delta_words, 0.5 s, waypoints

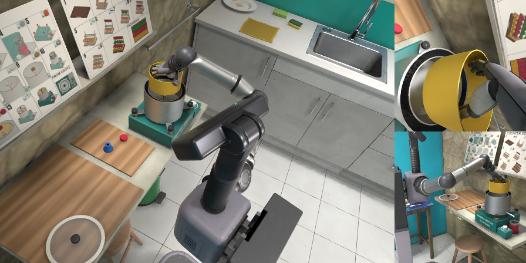R -1 753 931, 23 95 22, -89 11 44, 81, tips 3 -1 103, 18 111 89, 3 110 92, -11 111 87. Base. Camera 1020, 12 74 67, 99 -16 0

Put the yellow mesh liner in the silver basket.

R right 4 down 48 near 2 tipaway 1 tipleft 1 close 1t508451461i503504496m502523477r491512488 B500500500
